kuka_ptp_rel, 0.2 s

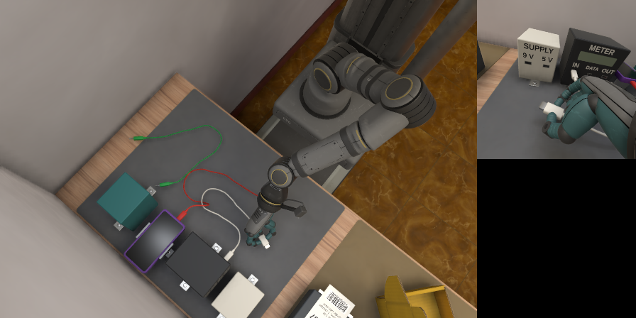R joints -77 45 -72 129 124 35 -51, 502 125 31, 18 48 -86, 93 -37 -1, 5, tips 15 25 90, 15 49 92, 6 37 53. Torso joints 517. Base. Camera 649 143 1158, -24 -18 -96, -64 77 1

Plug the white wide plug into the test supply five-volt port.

PTP_REL {A1 2.65, A2 -1.64, A3 3.75, A4 -7.48, A5 -24.64, A6 -9.42, A7 24.37}
GRIP(0.0)
